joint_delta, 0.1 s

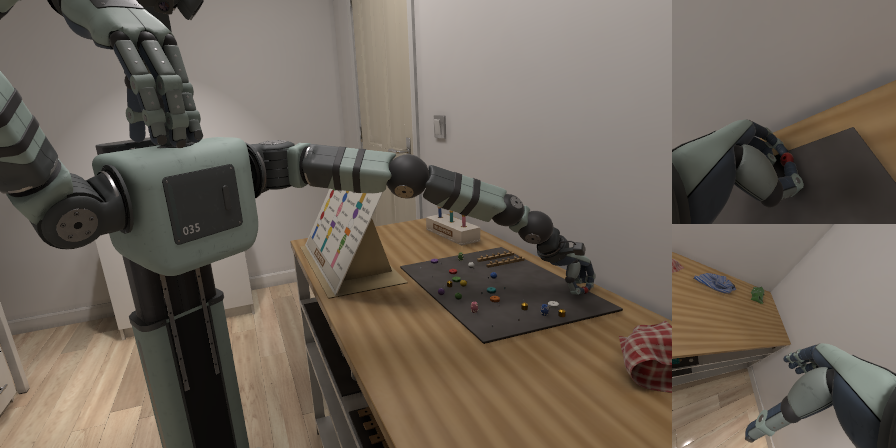R joints 159 27 53 78 75 -31 -44, 516 -220 467, 0 0 -100, 100 0 0, 81, tips 13 -10 103, 18 89 104, 3 90 105, -11 90 102. L joints 87 26 -34 33 -10 -20 78, 606 617 6, 29 -6 -95, -19 -98 1, 5, tips 15 -26 90, 15 -50 91, 6 -37 57, -8 -34 51. Torso joints 731. Base. Camera 886 -377 482, -70 65 -28, 70 71 -9

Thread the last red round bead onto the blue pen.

L509497497511499503498495t500498499i501504499m500500498r500500500 B500500500
